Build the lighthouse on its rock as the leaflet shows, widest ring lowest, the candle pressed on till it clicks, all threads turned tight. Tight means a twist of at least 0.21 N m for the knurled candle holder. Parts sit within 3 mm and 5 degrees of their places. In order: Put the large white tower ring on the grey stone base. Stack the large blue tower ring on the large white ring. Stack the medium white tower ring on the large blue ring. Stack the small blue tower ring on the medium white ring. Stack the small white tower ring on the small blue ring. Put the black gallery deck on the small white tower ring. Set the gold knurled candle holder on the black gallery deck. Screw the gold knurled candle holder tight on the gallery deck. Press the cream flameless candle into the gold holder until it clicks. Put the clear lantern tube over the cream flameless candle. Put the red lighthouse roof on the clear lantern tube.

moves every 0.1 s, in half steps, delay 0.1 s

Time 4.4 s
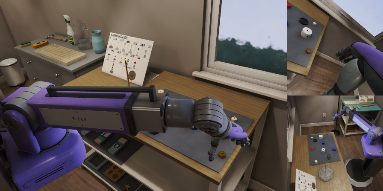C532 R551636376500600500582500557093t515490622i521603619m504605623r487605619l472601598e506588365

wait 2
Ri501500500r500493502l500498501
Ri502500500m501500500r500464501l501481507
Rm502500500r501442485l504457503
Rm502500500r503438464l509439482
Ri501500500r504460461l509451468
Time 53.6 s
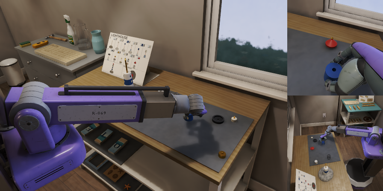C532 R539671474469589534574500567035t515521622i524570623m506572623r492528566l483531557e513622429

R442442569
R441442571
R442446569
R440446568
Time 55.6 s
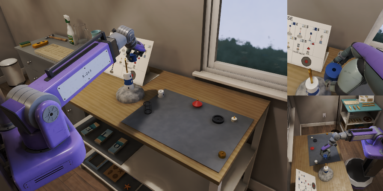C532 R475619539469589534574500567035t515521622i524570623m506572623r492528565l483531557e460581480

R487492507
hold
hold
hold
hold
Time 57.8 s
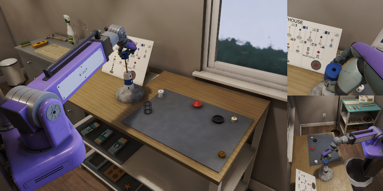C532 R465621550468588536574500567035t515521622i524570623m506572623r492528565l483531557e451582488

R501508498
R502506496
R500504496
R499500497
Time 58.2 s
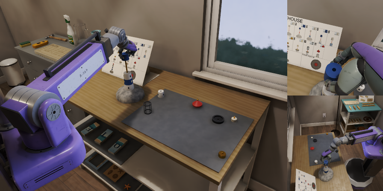C532 R465622550468588536574500567035t515521622i524570623m506572623r492528565l483531557e451583488

hold
hold
R501518498
R501540498
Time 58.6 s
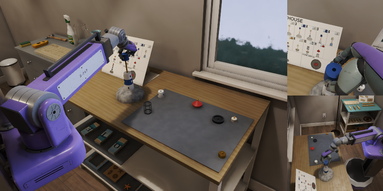C532 R465624550468588536574500567035t515521622i524570623m506572623r492528565l483531557e451584488

R501558498
R500568496
R500568496t500514497r500501498
R499556497
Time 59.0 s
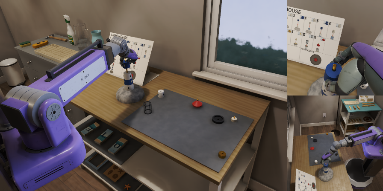C532 R465636550468588536574500567035t515521622i524570623m506572623r492528565l483531557e451593488

R501534498
R502518496
R500508496
hold
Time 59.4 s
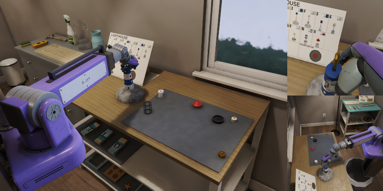C532 R465643550468588536574500567035t514521622i524569623m506572623r493529564l483531557e451600488

hold
R501498498t501510498i499493499m500495499
R501496498t500503500i500498500m500498500r500500499
Rt500499500i500501500m500501500r500500501l500500501
Rr499500500l499500500
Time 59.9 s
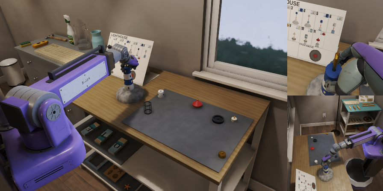C532 R465643550468588536574500567038t514519622i524571624m506573623r493528565l483531557e451600488

Ri500501500m500501500r500500499l501500500
Rt500499500i500501500m500501500r500500499l501500500
Rt500497500i500503500m500503500l501500500
hold
Rt500499500i500503500r500500503l500500502
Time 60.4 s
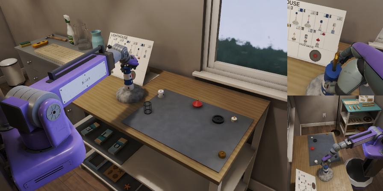C532 R465643550468588536574500567042t514517622i524573623m506575623r493528565l483531557e451600488

Ri500504500r500499505l499500505
R500498496t501498500i500506500m500504500r499502508l499501510
R504496493t501494500i500508500m500507500r499501506l500500506
R508494489t500495500r499502507l500501507
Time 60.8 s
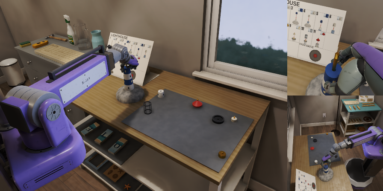C532 R465643549468588536574500567047t515516622i524578624m506578623r492529571l482531563e451600488

R517496480499500497500t500497500r499502505l500501502
R530506464494502495500r500501503l500501502
R547518452488504489500r500501502l500501502
R562532451483506485500l500500504
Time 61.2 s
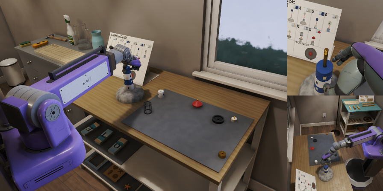C532 R472645543472590532575500566056t515512622i524583624m506583623r492531577l482532567e455600484

R573544459480508483500
R581550470478508482500l500500502
R585550479477508484500
R588550487479506484500
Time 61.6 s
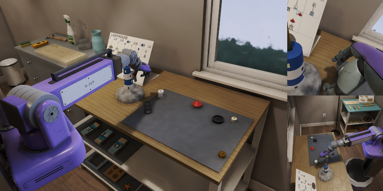C532 R489655535484597519578500562056t515512622i524583624m506583623r492531578l482532570e463605485

R590548495481506484500
R589546499481506484500
R580542499482506486500
R567538497486506488500
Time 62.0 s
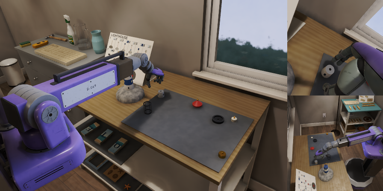C532 R507665534495600506581501559056t515512622i524583624m506583623r492531578l482532570e475612492

R553534498489504490500
R535528498492502494500
R521520499496502495500
R507510499
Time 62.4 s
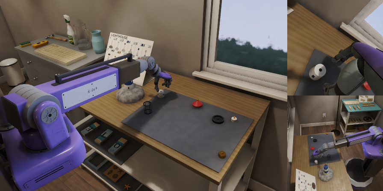C532 R515672534499600500582501558056t515512622i524583624m506583623r492531578l482532570e480617495

hold
hold
R501496498
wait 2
R501496498
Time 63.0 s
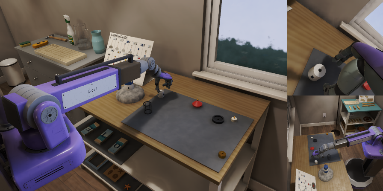C532 R516672534500600500582500557056t515512622i524583624m506583623r492531578l482532570e480618496

hold
hold
R492510507t500501500i500504500m500499500
R485524517t500505500i500501500m500496500
